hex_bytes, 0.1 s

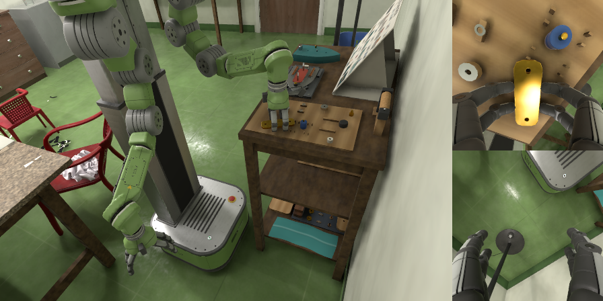R -360 830 431, 0 100 0, 90 0 44, 126, tips 18 -74 147, 18 74 147, -18 74 147, -18 -74 147. L 101 616 781, 0 100 0, -1 0 -100, 37, tips 19 26 130, 18 -27 130, -18 -27 131, -18 27 130. Base. Camera 1483, -9 67 73, 99 14 0

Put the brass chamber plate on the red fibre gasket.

800800800800800800000800800800800800800800800800800800800800800800800800800D998007A17C68008817AD8008857B48007747A1800800800
